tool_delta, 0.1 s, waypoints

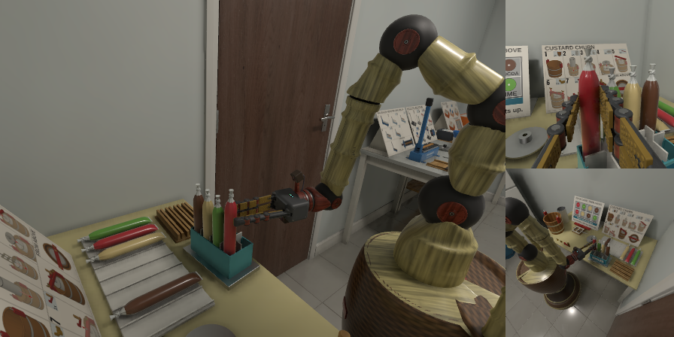R -10 363 592, -89 3 -45, -45 -2 89, 29. Base. Camera 540, 3 37 93, 100 -7 0

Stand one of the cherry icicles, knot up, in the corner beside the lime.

R476500500500500500471 B500500500
